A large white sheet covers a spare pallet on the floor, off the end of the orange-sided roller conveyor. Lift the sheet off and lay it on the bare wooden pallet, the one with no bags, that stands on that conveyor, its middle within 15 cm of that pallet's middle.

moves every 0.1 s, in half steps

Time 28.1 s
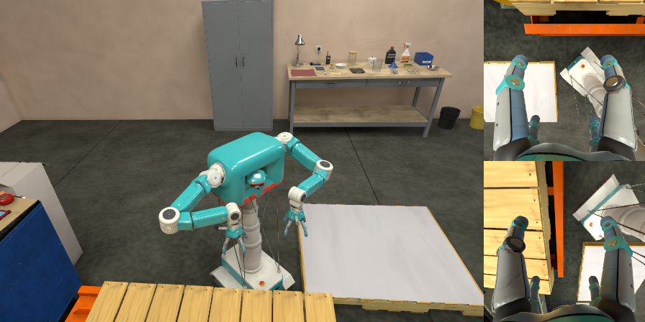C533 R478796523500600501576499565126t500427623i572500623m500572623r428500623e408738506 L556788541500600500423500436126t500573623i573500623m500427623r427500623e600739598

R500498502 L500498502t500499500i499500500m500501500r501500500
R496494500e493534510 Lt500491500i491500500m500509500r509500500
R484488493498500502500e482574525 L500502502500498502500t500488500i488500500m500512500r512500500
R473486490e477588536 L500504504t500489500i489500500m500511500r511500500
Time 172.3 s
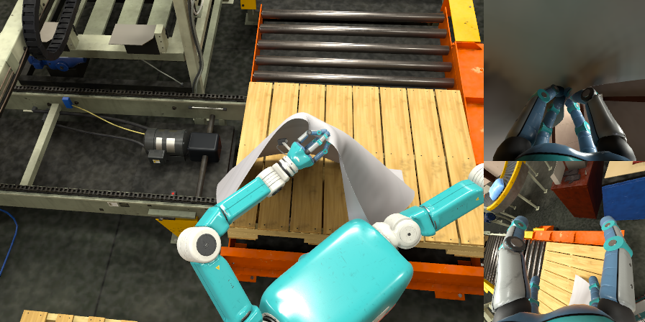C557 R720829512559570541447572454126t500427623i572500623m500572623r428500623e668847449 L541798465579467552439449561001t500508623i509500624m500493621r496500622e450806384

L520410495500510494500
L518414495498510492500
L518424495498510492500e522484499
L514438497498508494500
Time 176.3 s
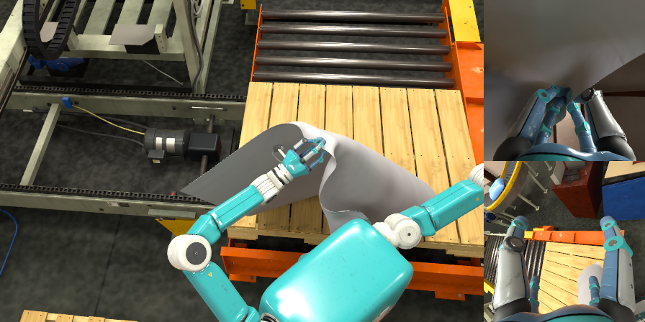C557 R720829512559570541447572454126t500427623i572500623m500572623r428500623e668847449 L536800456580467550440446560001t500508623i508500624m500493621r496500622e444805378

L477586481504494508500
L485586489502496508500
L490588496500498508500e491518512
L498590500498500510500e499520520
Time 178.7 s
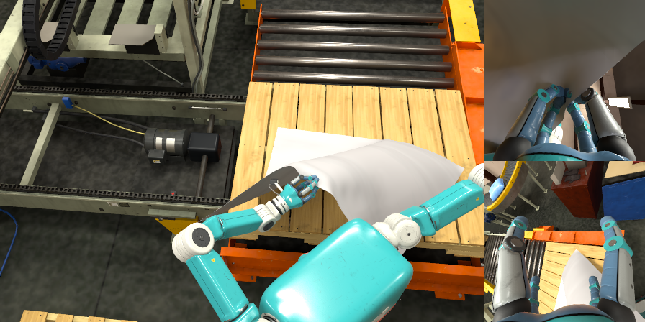C557 R720829512559570541447572454126t500427623i572500623m500572623r428500623e668847449 L536856460583485554450438560001t500508622i508500624m500493621r495500623e443825393

hold
hold
hold
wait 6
Le476532499
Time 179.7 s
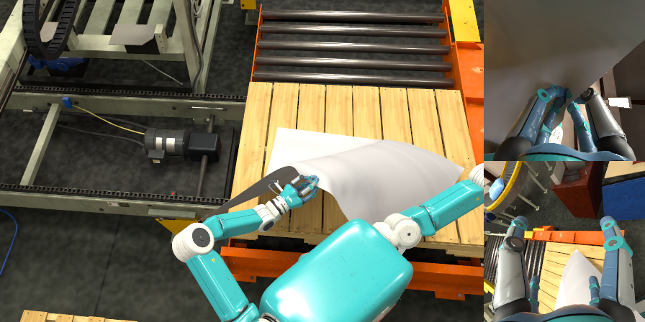C557 R720829512559570541447572454126t500427623i572500623m500572623r428500623e668847449 L536856460583486554450438560001t500508622i508500624m500493621r495500623e443825393

Le458564498
Le454576496
L498498500e462576496
Le472576499
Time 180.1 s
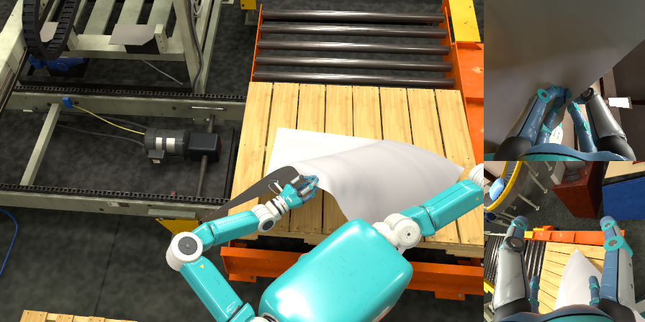C557 R719829513559570541447572454126t500427623i572500623m500572623r428500623e668847449 L536856460583485555449438560001t500508622i508500624m500493621r495500623e434839393

Le476574497
Le482574497
Le488572497
L500500498e490560498
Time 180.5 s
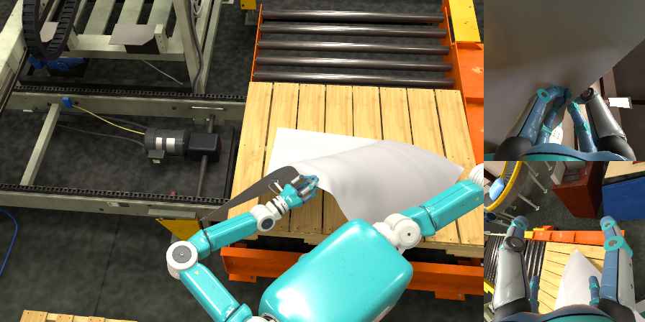C557 R720829512559570541447572454126t500427623i572500623m500572623r428500623e668847449 L536856460582485555449438560001t500508622i508500624m500493621r495500623e430854392

L504518500498502504500e502536502
L510540504498502510500e508508508
L513568511495502514500e515492515
L515584517493500516500e521488519
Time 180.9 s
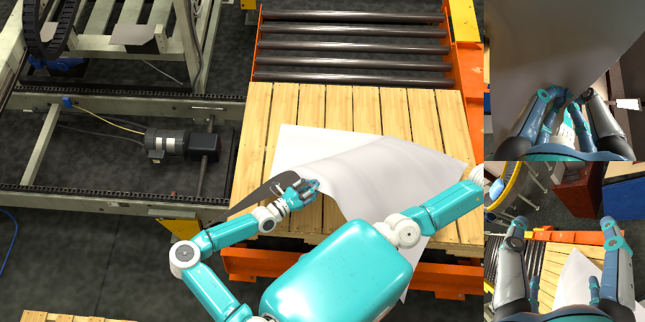C557 R720829512559570541447572454126t500427623i572500623m500572623r428500623e668847449 L537868462584493554455435561001t500507622i509500624m500493621r495500623e432857394

L515594519493500518500
L515596517493502520500
L513594517493502520500
L513594517493500520500
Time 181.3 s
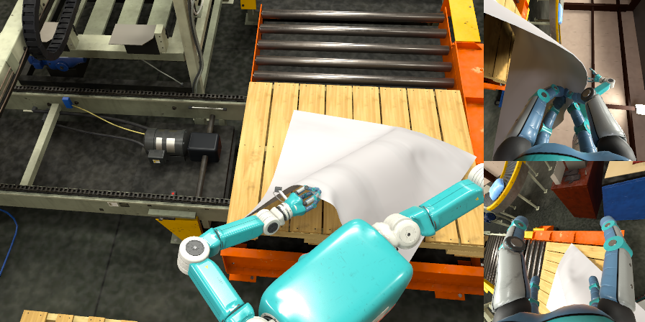C557 R720829512559570541447572454126t500427623i572500623m500572623r428500623e668847449 L540887466584506554463433564001t500507622i509500624m500493621r495500623e437861398

L515594517493500520500e527532517
L513594517493502520500e531542518
L509594516493500518500e527548511
L507596516491500516500e528554507
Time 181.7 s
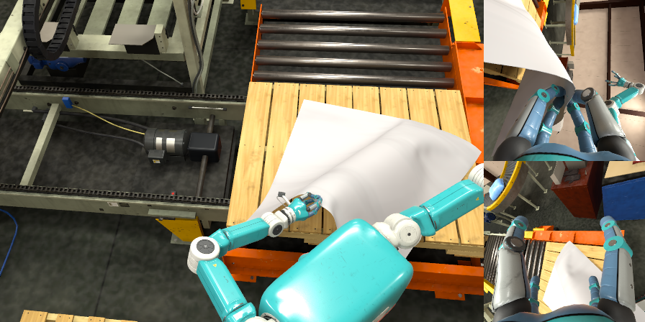C557 R720829512559570541447572454126t500427623i572500623m500572623r428500623e668847449 L543911470582521553474431568001t500508622i509500624m500493621r495500623e444869402

L507598514491500516500e528568501
L507598516491498514500e532562502
L505594516491498512500e545528516
L503596516489498513500e557502527
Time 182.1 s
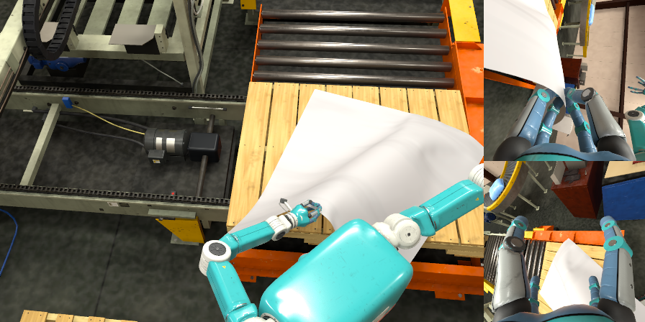C557 R720829512559570541447572454126t500427623i572500623m500572623r428500623e668847449 L544933474579533552480433572001t500508623i509500624m500493621r495500623e452881404

L501582516491498512500e557496525
L501572512494498510500e553504519
L502556510494500508500
L502542508496500508500
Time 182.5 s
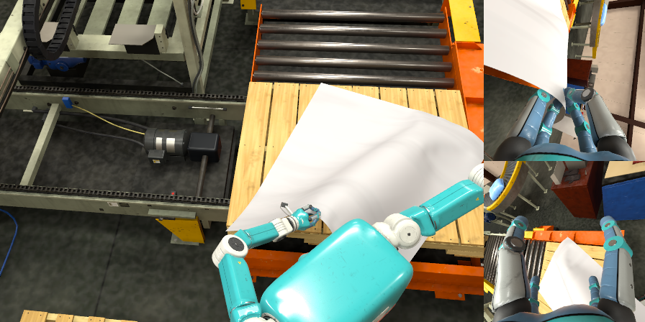C557 R720829512559570541447572454126t500427623i572500623m500572623r428500623e668847449 L545949476576541550485436575001t500508623i508500624m500493620r495500623e464881408

L500522504
L500508500498498502500m500535467
hold
hold
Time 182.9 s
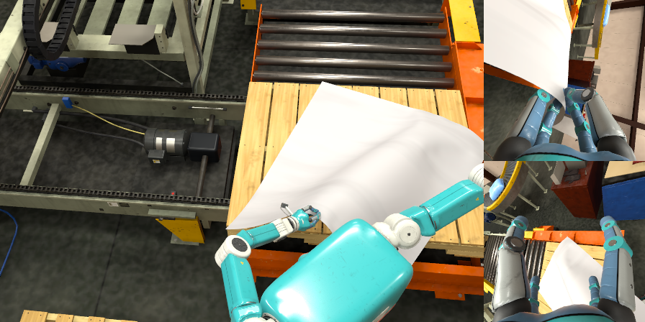C557 R720829512559570541447572454126t500427623i572500623m500572623r428500623e668847449 L545951477575542551485436575001t500508623i508500624m500493620r495500623e466882408

hold
hold
L500498498
hold
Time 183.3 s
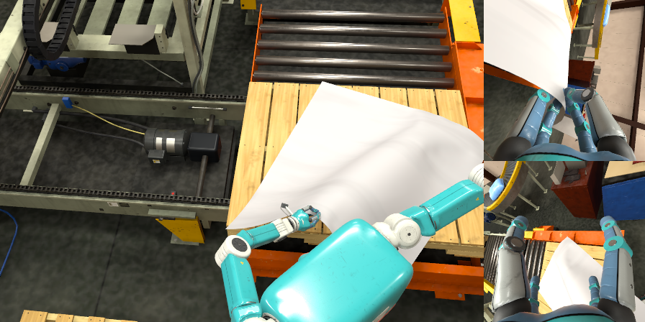C557 R720829512559570541447572454126t500427623i572500623m500572623r428500623e668847449 L545951477575542551485436575001t500508623i508500624m500493620r495500623e466882408

hold
hold
hold
hold
L496498504498494500500
